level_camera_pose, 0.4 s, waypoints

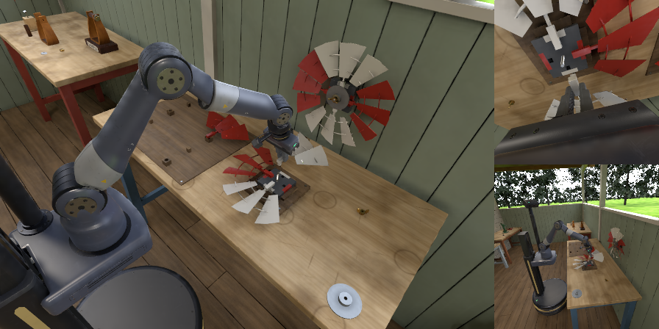R 152 654 757, 21 96 21, -72 0 70, 13. Base. Camera 779, 3 68 73, 100 -4 0
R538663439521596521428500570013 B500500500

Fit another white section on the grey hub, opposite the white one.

R542675438521595521429500570000
